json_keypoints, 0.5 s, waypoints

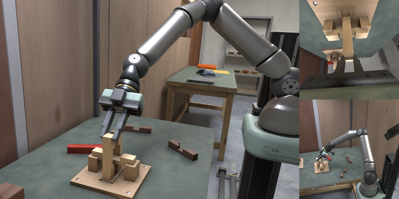R 439 -464 983, 71 0 -70, -1 100 0, 23. Base. Camera 920 -218 1227, -92 -29 -26, -31 95 6
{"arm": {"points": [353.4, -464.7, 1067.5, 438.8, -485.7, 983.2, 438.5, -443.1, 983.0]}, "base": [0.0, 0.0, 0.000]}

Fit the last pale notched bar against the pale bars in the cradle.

{"arm": {"points": [352.9, -464.7, 1064.0, 437.9, -493.4, 979.3, 437.6, -435.8, 979.0]}, "base": [-0.2, 0.0, 0.000]}
